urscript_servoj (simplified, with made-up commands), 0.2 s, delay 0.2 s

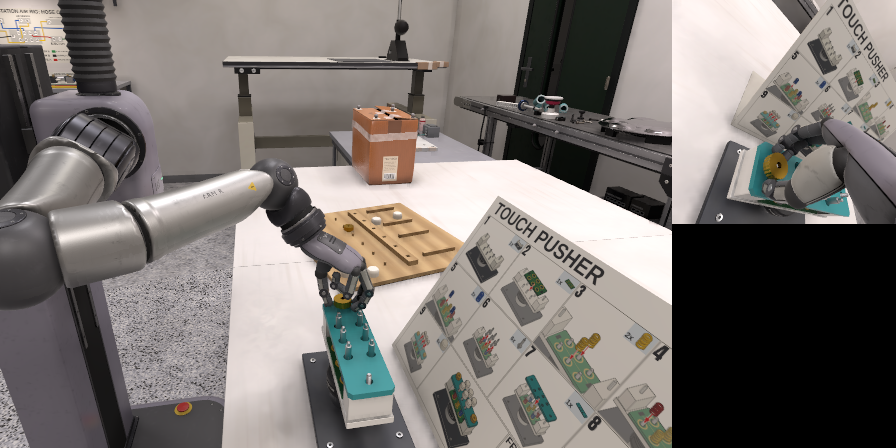R joints 146 95 32 133 -129 -76 69, 420 -304 863, 0 0 -100, 91 -42 0, 27, tips 8 20 104, 21 59 105, 6 60 105, -9 36 47. Torso joints 683. Base. Camera 300 -837 1220, 18 90 -39, 98 -19 2
servoj([2.5474, 1.6664, 0.5647, 2.3196, -2.2469, -1.3340, 1.1964])
rq_move(171)
set_thumb([0.008, 0.020, 0.104])
set_index([0.021, 0.059, 0.105])
set_middle([0.006, 0.060, 0.105])
set_ring([-0.009, 0.036, 0.047])
set_torso([0.683])
set_base([0.000, 0.000, 0.0000])

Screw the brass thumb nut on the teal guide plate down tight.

servoj([2.5475, 1.6672, 0.5648, 2.3186, -2.2434, -1.3340, 1.1940])
rq_move(152)
set_thumb([0.012, 0.016, 0.104])
set_index([0.020, 0.062, 0.105])
set_middle([0.006, 0.062, 0.105])
set_ring([-0.009, 0.034, 0.054])
set_base([0.000, 0.000, 0.0003])
